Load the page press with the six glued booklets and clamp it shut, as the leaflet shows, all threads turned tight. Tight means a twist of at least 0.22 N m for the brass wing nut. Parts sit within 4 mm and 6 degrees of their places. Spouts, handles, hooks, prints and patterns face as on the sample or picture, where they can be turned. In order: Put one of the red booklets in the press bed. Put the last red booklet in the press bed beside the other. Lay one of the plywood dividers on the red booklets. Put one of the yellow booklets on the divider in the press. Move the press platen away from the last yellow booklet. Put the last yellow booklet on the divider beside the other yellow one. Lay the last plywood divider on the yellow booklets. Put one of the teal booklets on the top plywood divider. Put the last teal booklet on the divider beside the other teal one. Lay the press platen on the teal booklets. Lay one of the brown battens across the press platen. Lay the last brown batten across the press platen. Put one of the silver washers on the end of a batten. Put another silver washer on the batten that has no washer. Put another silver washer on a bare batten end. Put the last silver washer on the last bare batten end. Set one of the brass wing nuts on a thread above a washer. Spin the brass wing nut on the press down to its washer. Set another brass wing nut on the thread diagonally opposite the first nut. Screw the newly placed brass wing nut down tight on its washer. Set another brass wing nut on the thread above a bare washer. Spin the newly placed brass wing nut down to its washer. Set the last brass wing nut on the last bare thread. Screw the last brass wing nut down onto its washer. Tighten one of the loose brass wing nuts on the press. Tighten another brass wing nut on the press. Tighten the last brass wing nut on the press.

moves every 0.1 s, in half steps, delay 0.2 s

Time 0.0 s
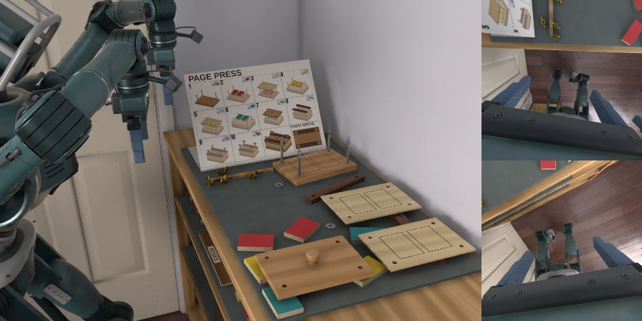C526 R448612497500600500512500401110e435569423 L455606564500600499512499401110e408564621

hold
B501499503
B504498512
B509495525
B514493538
B518491548
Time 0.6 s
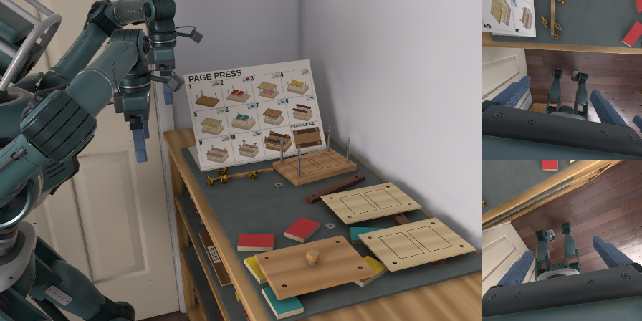C526 R452612500500600500517500402110e440569425 L455606568500600499517499401110e406564622

B521490557
B523488565
B526487571
B527487575
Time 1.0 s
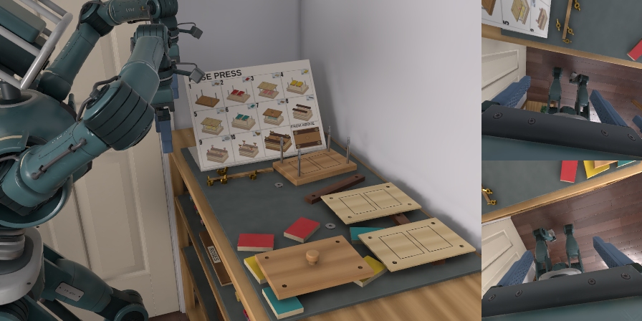C526 R462612511500600500532500405110e464569436 L455606578500600499532499405110e396564625

B528487577
B528487576
B527487574
B525488569
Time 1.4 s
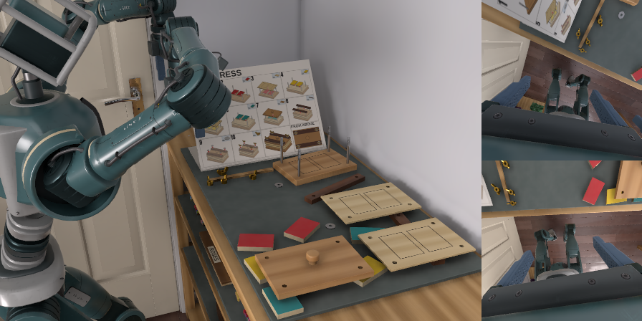C526 R474612533500600500555500417110e492569458 L450606596500600499555499417110e383564626

B523489563
B520491554
B516492544
B511494534
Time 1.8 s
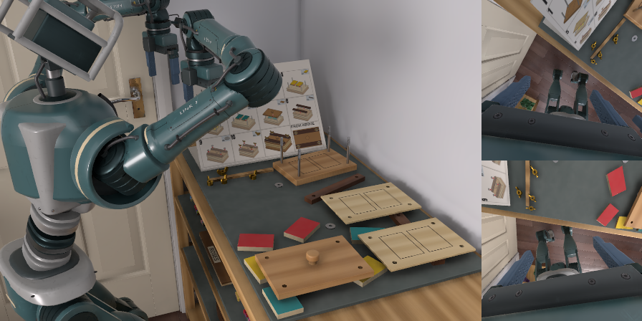C526 R479612550500600500570500428110e512569481 L444606608500600499569499428110e372564625

B507496522
B503498509
hold
hold
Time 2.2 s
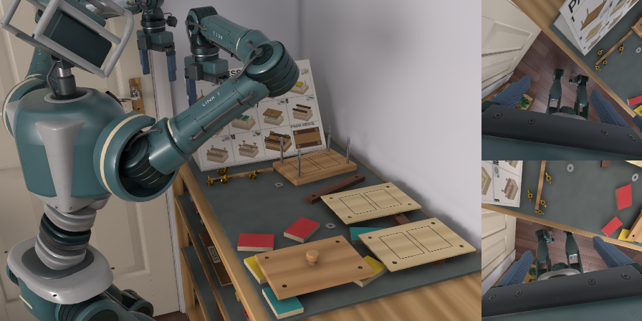C526 R480612555500600500573500432110e517569490 L442606611500600499573499432110e368564624

hold
hold
hold
hold
R504510490500504500462
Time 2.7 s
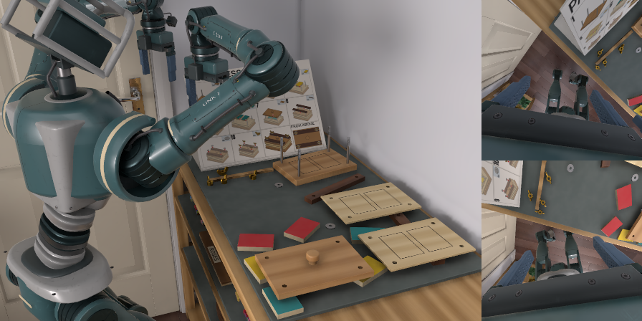C526 R480612554500600500573500432110e517569490 L442606610500600499573499432110e368564624

R512522478500512502500
R522538460498520504500
R528552444498528506500
R532560436498532508500
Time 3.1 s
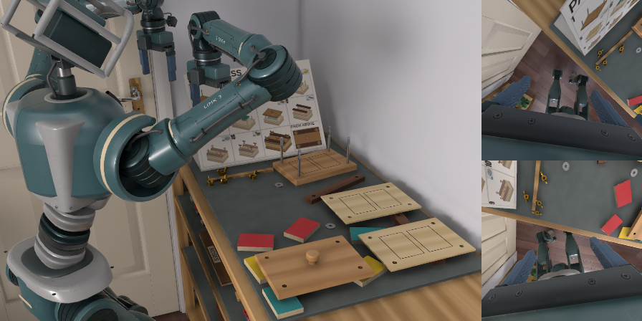C526 R483618548498600499565501424086e520572485 L442606610500600499573499432110e368564624

R536562432496534508500e514550418
R536564432496534506500e506550416
R534564434498534506500
R534564432496534506500
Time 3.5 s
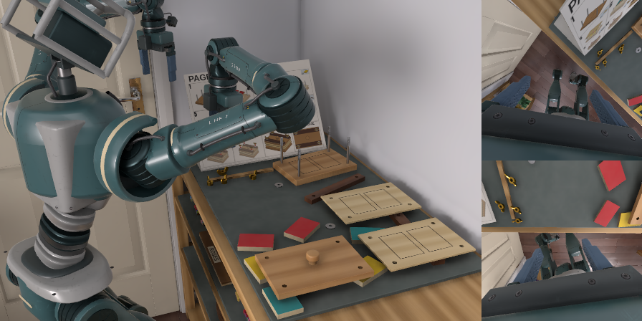C526 R491632533492600499544502410072e523583467 L442606610500600499573499432110e368564624

R536564432496534506500
R536564432496534506500
R534562434496534508500
R534562434496534508500
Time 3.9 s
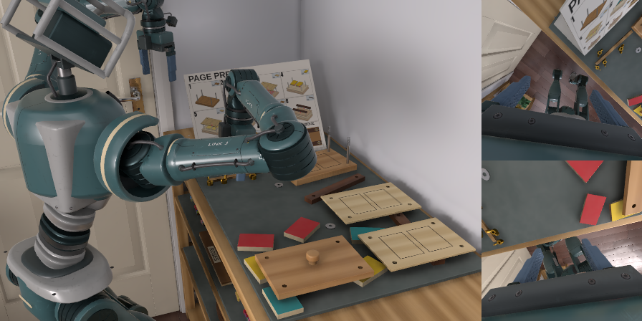C526 R498646519486599499519502402072e520599448 L442606610500600499573499432110e368564624

R534562434496534506500
R530558442498530504500
R524552454498524504500
R514542472498514502500
